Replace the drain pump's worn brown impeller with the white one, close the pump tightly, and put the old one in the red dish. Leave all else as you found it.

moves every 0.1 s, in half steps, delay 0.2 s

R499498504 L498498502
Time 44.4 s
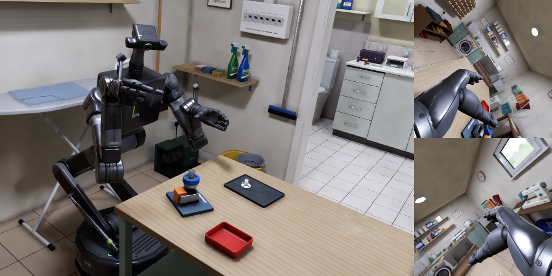C522 R465576517594502467469470410096t515488623i521606624m504606625r487607622l472604602e424662549 L514624600494492400400496506096t515512623i521394624m504394625r487393622l472396602e502689697

hold
Li501500500r500511501l500502501
R500496502 Li502500500m501500500r500542494l502524507
Li502500500m502500500r502563467l506554496
Lr503550448l507560468
Ll505537455
Ll501510465
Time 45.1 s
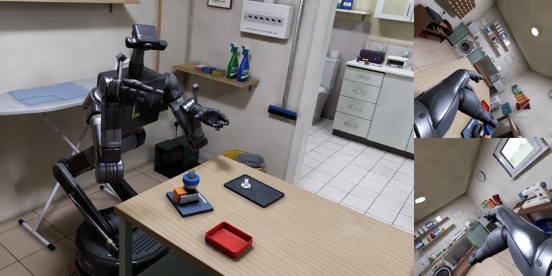C522 R465576516594502467469470410096t515488623i521606624m504606625r487607622l472604602e425661549 L514624600494492400400496506096t515512623i523395624m506394625r489457590l477451597e502689697

Ll500500486
Lr500499495l500499494
hold
Ri501500500r500489501l500498501 Lr500500498
Ri502500500m501500500r500458494l502476507 Lr500500499
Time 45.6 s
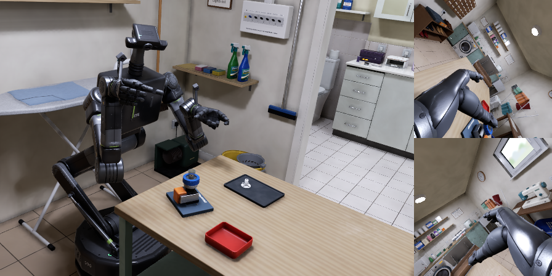C522 R465576516594502467469470410096t515488623i521606624m504606625r487607622l472604602e425661549 L514624600494492400400496506096t515512623i523394624m506394625r490460567l479461560e502689697

Ri502500500m502500500r502437467l506446496
Rm502500500r503450448l507440468
Rl505463455
Rr501497480l501490465
Rl500500486
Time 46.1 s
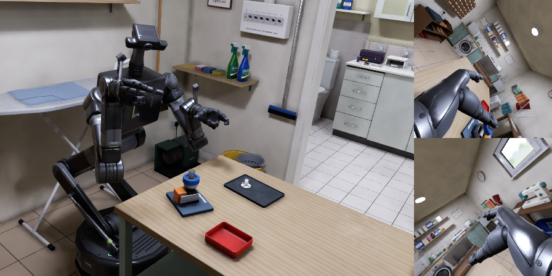C522 R465576516594502467469470410096t515488623i523606624m506606625r490539575l479538576e425661549 L514624600494492400400496506096t515512623i523394624m506394625r490460566l479461560e502689697

Rr500501495l500501494
R497492505e505496505 L499492504e509490506
R495478505r500500498e517486513 L499478504e512474510
R493462507498500498500r500500499e523470522 L497462505498500498500e507456513
R495448507e524458528 L497450505e498446513
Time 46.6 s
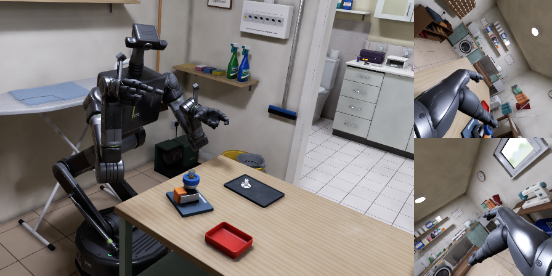C522 R464574517594502467469470410096t515488623i523606624m506606625r490540567l478539560e426660550 L514622600494492401400497506096t515512623i523394624m506394625r490460566l479461560e503687698

R497440505e524446528 L497442505e496440509
R499440504e522442526 L499440504e495440505
R500448502e515450525 L500448502e493444507
R500452502e511452524 L500452502e494446509
R500454502e509454523 L500454502e494446511
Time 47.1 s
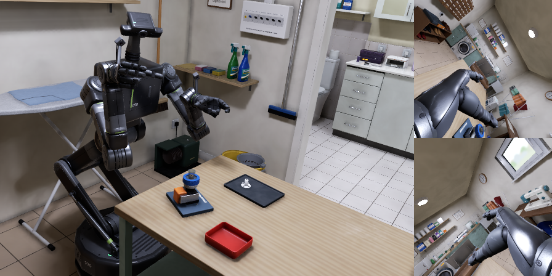C522 R463561517594501467469469410096t515488623i523606624m506606625r490540566l479539560e431647557 L513608601494491401400497506096t515512623i523394624m506394625r490460566l479461560e502673699

R501454504e509454523 L500456502e494448511
R501456504e507458523 L501458504e492450512
R501456504e509456523 L501458504e492450510
R500456502e510454520 L501456504e493450507
R502458502e511456522 L500458502e495452507
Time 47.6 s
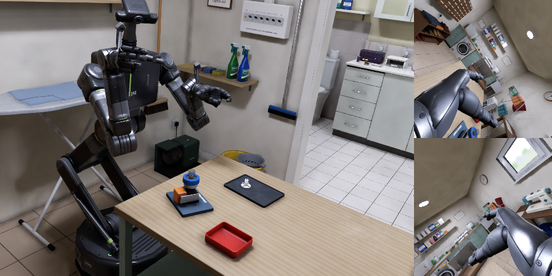C522 R464550517594501467469469410096t515488623i523606624m506606625r490540566l479539560e433636562 L513598601494491401400497506096t515512623i523394624m506394625r490460566l479461560e501660702

R502460502e511458524 L500462502e494454509
R502470502e510464529 L500472502e491458514
R502482502500500502500e513476524 L500482502e492472512
Re511490516 L500494502500500502500e497488505
Le500500498
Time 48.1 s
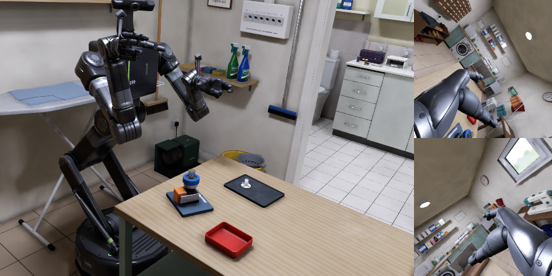C522 R464542517594502467469469410096t515488623i523606624m506606625r490540566l479539560e436627568 L514590601494491401400497506096t515512623i523394624m506394625r490460566l479461560e499649705

hold
hold
hold
B501499499
B507494492
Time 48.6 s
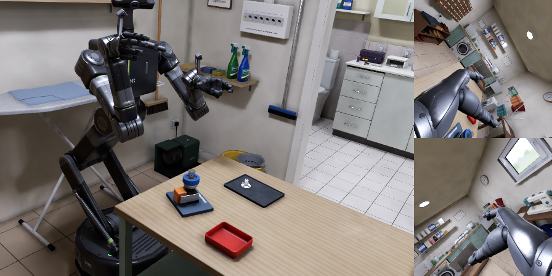C522 R465542516594502467469469410096t515488623i523606624m506606625r490540566l479539560e437626569 L514590600494491401400496506096t515512623i523394624m506394625r490460566l479461560e499649705

B517485479
B528475465
R503506483502500500500 L503502485502500500500 B537467455
B542461448
L501500494 B544459446
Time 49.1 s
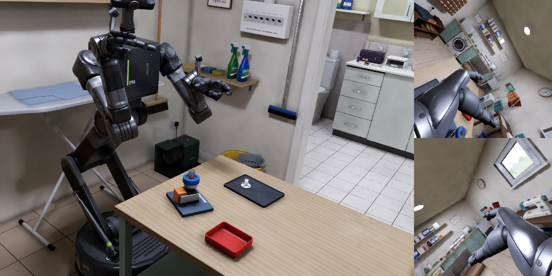C522 R454542500591502458461469413096t515488623i523606624m506606625r490540566l479539560e431626554 L511590579485491401401496515096t515512623i523394624m506394625r490460566l479461560e505649683

B542461448
B537466453
B528474463
R499492515 B518483476
B508493490
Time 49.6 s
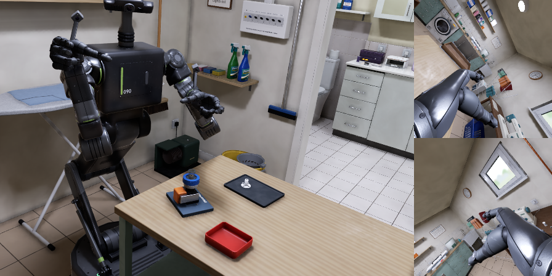C522 R429543466582502443446470421096t515488623i523606624m506606625r490540566l479539560e416626525 L499590534468492406406496533096t515512623i523394624m506394625r490460566l479461560e512649640

hold
hold
hold
hold
hold
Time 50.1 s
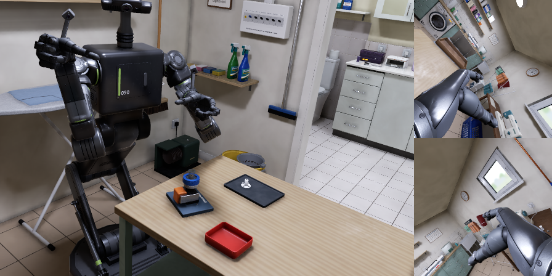C522 R426541466581502441445469423096t515488623i523606624m506606625r490540566l479539560e415626523 L498590533466491406406496534096t515512623i523394624m506394625r490460566l479461560e513649636

hold
hold
hold
R507506505497498507500t500503501i500494501m500497500 L500506502505502495500t500497501i500506501m500503500
R516522501495494513500t500508501i500489501m500492500 L499518494513504485500t500492501i500511501m500508500
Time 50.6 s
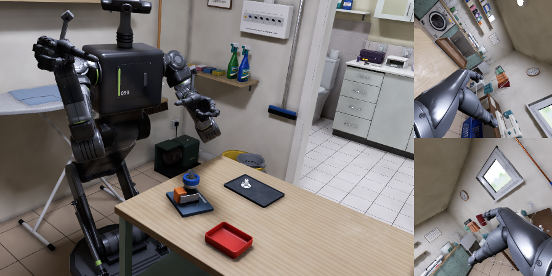C522 R426542465581502441445470422096t515488623i523606624m506606625r490540566l479539560e415626523 L497590531466492406406496534096t515512623i523394624m506394625r490460566l479461560e513649635

R530548496491488528500t500512501i500486501m500488500 L497534484525508472500t500488501i500514501m500512500
R542568496490482539500t500511500i501488500m500488500 L495550476535512460500t500489500i501506500m500512500e560450504
R554584495488478549500t500511500i501489500m500488500 L492562473543518450500t500496500i501504500m500505500e569434500
R560592494484476552500t500512500i500489500m500488500 L492568473546520446500t500495500i500503500m500505500e566426495
R560594494482476555500t500514500i500488500m500488500 L494566479546524446500t500493501m500503500
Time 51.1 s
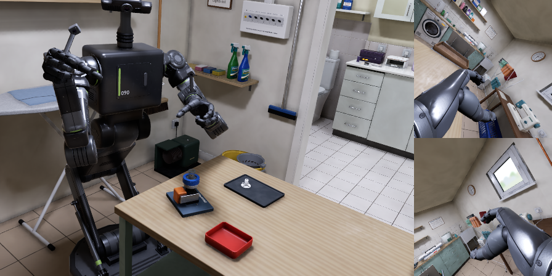C522 R435556464584520450464452420071t515503624i524587626m506591625r490540566l479539560e405636525 L496601526460522411410512543076t515499624i524408626m506408625r490460566l479461560e523640636

R560594496484476554500t500512500i500488500m500488500 L495564485544528446500t500497500i500501500m501502500
R562594496484476554500t500510500i500488500m500488500 L494560491544532446500t500495500i500502500m500502500
R562592496484476552500t500509500i500494500m500488500 L493558497541536449500t500488500i500506500m500506500r500500497l500500497
R562594496482476555500t500509500i500494500m500495500 L495552503539540449500t500502500i500499500m500501500r499500500l501500500
R563594497484476554500t500508500m500495500 L496548509537544452500i500498500m500498500r500500501l500500501
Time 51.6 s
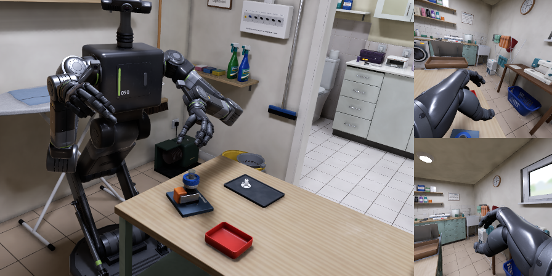C522 R450582462576552462508434425035t515520624i524569626m506571625r490540566l479539560e389642528 L494620523464570439434527570062t515490625i524413626m506412625r490460565l478461559e535622633

R565594497484476554500t500504500m500496500 L497540513535550452500e525424485
R565594497484476554500t500500499i500498500m500499500 L497536517532552455500e519428484
R567594497482476555500t500506499i499496499m500497499r500500499l500500499 L500528518528556458500
R565592497482476555500t500501500i500500499m500499500r500501500l501500500 L500522520527558460500
R563590499484478550500i500501500r500500501 L501514524523562461500
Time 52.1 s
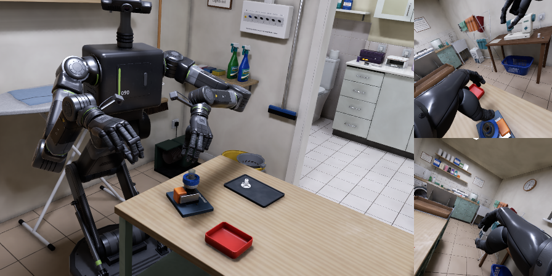C522 R465607460552578466553439441023t515528624i524564625m506566625r490540566l478539559e383639524 L494631527480595475480521596069t515496625i524411626m506411625r490460566l478461560e540606629

R557580499487480546500r500500501 L501510526520564465500
R543558501491486535500 L503504526518566468500
R527536503492490522500 L503498526514568471500
R513516503 L503496526511572473500
R502502502498498502500 L503498526510572478500
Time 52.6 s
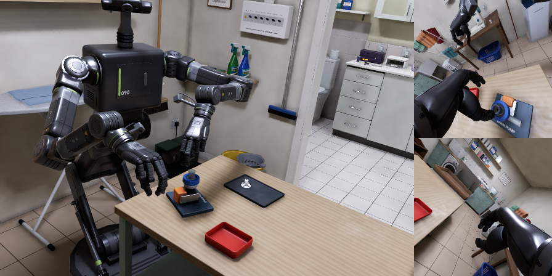C522 R477626459528589463579457456022t515528624i524565625m506565625r490540566l479539560e387635521 L496634533502600497538502593070t515496625i524411626m506411625r490460566l478461560e541595626

R498496502 L505498524507574482500
L505498524503576485500
L504496522498576490500
L504494520494576493500
L504492518491576496500e493502487
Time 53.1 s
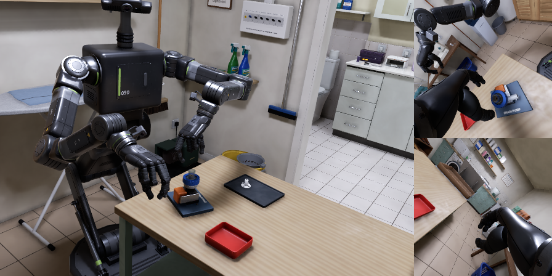C522 R477627459527589463580458457022t515528624i524565625m506565625r490540566l479539560e387634521 L497634539516599495585489552070t515496625i524411626m506411625r490460566l478461560e539595622

L501492516489576498500
L505496513495576503500
R500496502 L506504507503574505500
L509522496518570507500
L508538490530566506500
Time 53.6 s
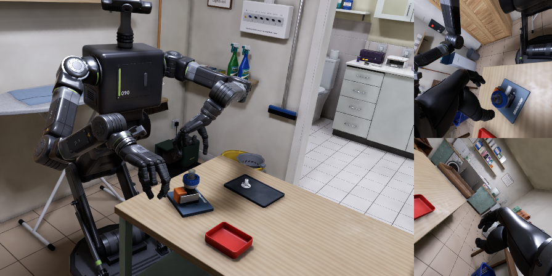C522 R477627459527589463580458457022t515528624i524565625m506565625r490540566l479539560e388635521 L498633541507598483599491491070t515496625i524411626m506411625r490460566l478461560e536596617

L506542491529564504500
L503536495518560500500e429482423
L502524500508546498500e451476451
L503514504502530498500
L501506504500516500500
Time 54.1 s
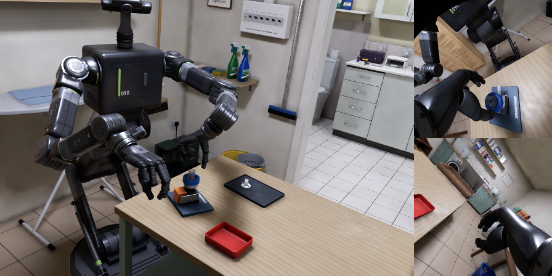C522 R477627459527589463580458457022t515528624i524565625m506565625r490540566l479539560e388635521 L499642539500600500582500442070t515496625i524411626m506411625r490460566l478461560e520594598

hold
hold
L500498502
hold
hold
hold
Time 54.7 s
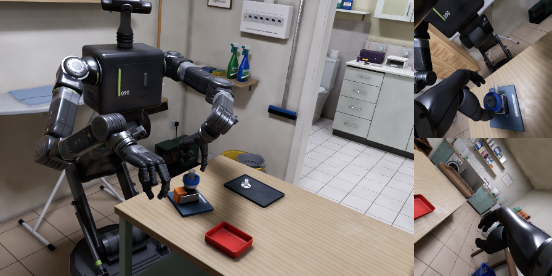C522 R477627459527589463580458457022t515528624i524565625m506565625r490540566l479539560e388635521 L499643540500600500577500437070t515496625i524411626m506411625r490460566l478461560e518594597

R501494506 L501496506
hold
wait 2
L498510500t500499500m500501500
L497524495t500496500i500501500m500502500r500500499l501500499
L496544491t500499500i500500499m500501500l501500500
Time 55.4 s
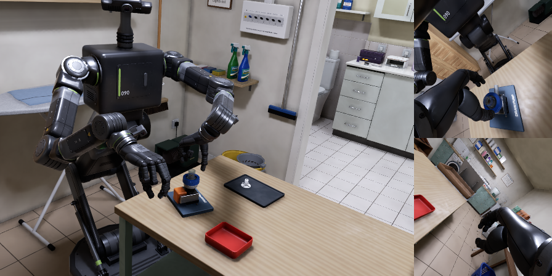C522 R477626460527589463580458457022t515528624i524565625m506565625r490540566l479539560e388634521 L499644540500600500577500437069t515496625i524411626m506411625r490460566l478461560e519594597

L496554489t500492500i500504500m500504500l500500499e472512481
L497550495t500499500i500502500m500502500l500500501e478508484
R499496504 L500536498500500498500t500495500i500507500m500507500
L501520504t500491500i500511500m500511500r500500501
Lt500490500i500512500m500512500
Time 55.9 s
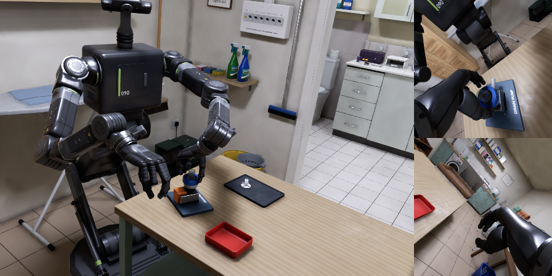C522 R477626460527589463580458457022t515528624i524565625m506565625r490540566l479539560e388635521 L499655537500600500577500437060t515490625i524415625m506415625r490460566l479461560e514597594

Lt500492499i500503500m500503499r500499500l500500499
Lt502470494i499512498m500511496r500500497l500500497
Lt504452484i498522495m500520493
Lt505448480i498525494m499524492r500500497l501500497
L499498504500494500500t505446477i497529492m499528490r500500497l501499497
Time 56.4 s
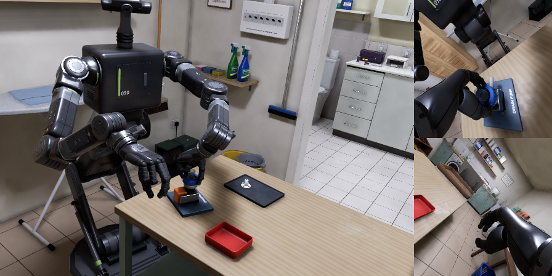C522 R477626460527589463580458457022t515528624i524565625m506565625r490540566l479539560e388635521 L499656537500600500578500437050t515486624i524421625m506421625r490460564l479461558e514598594

L499500506500462500500r500500497
L499500506498424500500r500500497l500500498
L501500506498396500500t506449479i497528493m500527491r500500497l500500498e589516586
L501500506498384502500t506452482i497525494m500525492l500500498
L501500504500378502500t506457486i498523495m500522494r500499498l500499498e580508604
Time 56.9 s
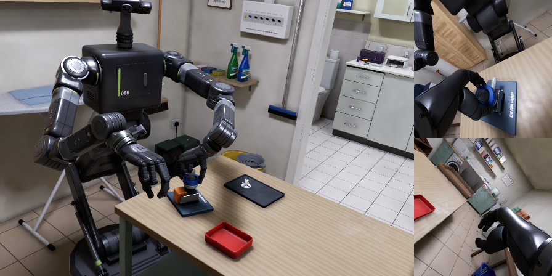C522 R477626460527589463580458457022t515528624i524565625m506565625r490540566l479539560e388634521 L499656537501600500597499475049t514485624i524422625m505421625r490460559l479460554e525600604

L501498504500378502500t505461488i498521496m500521494l500499498
L501498504500390500500t505463489i498520496m500520494r499499498e555472581
L503498504498402500500t505465490i498519496m500519495r499499499l500499499
L503498505498410500500t503477496i499513498m500513497e529446543
L503498505498418500500t500494500i500503500m500503500r501500501
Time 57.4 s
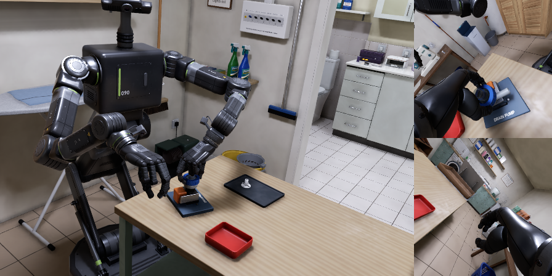C522 R477626460527589463580458457022t515528624i524565625m506565625r490540566l479539560e388635521 L499656537501600500577499564049t515485624i524421625m506421625r490459557l478459551e540597624

L501498506500424500500t499501500i499500500m499500500l500501501e509466516
L501498506500426502500t500501500i500499500m500499500e504504511
L501498506500422500500t500502500i500499500m500499500e502522508
L503500504500418500500t502490499i499504500m500505499r499501508l501502507
L502498502500414498500t503474495i498513498m500514497r499501506l501501505
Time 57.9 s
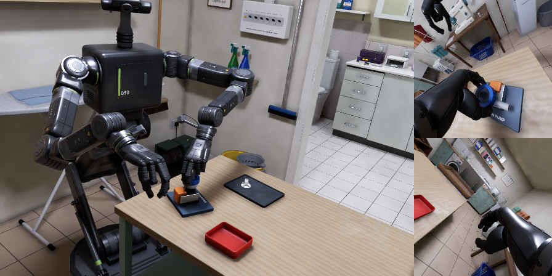C522 R477626460527589463580458457022t515528624i524565625m506565625r490540566l479539560e388635521 L499656538500600500521500598055t514487624i525418625m506416626r491459558l478459552e543592629

R500498502 L500498502500402500500t504459487i497522496m499522494r499500502l501500502
L502498502500390500500t505452481i497527494m499526492r500500497l501499498e465526440
L502496502500378500500t503457485i497524496m500523494r500500497
L505496503500378498500t502462488i498520497m500520495r500500497l500500498e440524414
L505496503500376498500t501470492i498516498m500516496r500499497l500500498
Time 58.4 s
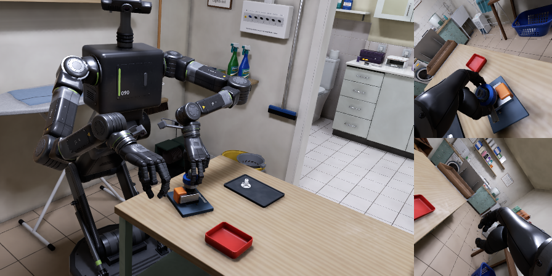C522 R477626460527589463580458457022t515528624i524565625m506565625r490540566l479539560e388635521 L498656538499600500440499580049t515483624i524419625m506419625r490460561l479460555e536599618

L503498505502378498500t500477495i498511499m500511498l500500498e428504419
L503498505502376500500t500484497i498507499m500507498r500499497l500499498e428470419
L503498505502380500500t499489498i499505499m500505499e430448424
L504498507502384500500t500495500i500502500m500502500r500500501l501500500e435470442
L504496507502396500500t500499500i500499500m500499500l500501501e442484455
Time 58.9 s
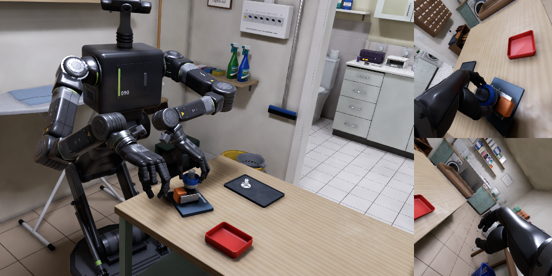C522 R477626459527589463580458457022t515528624i524565625m506565625r490540566l479539560e388635521 L499656537499600499401499487051t515486624i524420625m506419625r490459557l478459552e519597598

L502496508500432500500t500499500e464492473
Lt501499500i500498500m500497500
L503498504500494500500t501500500i500497500m500497500
L502498502500504500500t502503500i500495500m500495500r500500501l501500501
L502500502500536500500t502507499i500493500m500493500r500500502l501500504
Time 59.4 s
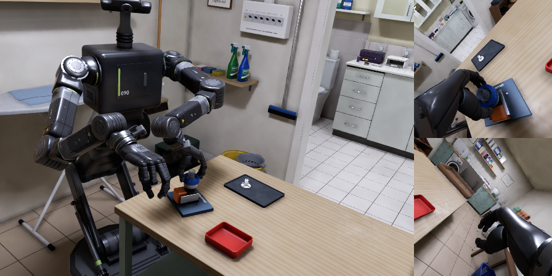C522 R477626460527589463580458457022t515528624i524565625m506565625r490540566l479539560e388634521 L499656538500600500419500441057t514489624i525417625m507417625r490459559l478460553e512595592

L500498502500572500500t502506500i499496500m500496500l500501504e532464518
L500498502500602500500t500503500i499500500m499500500r500500502l500501504e547442529
L501498504500616500500t500499500m500502500r500500502l500500502
L499498504500620502500m500502500l501500502
L499498504500622502500r500500502
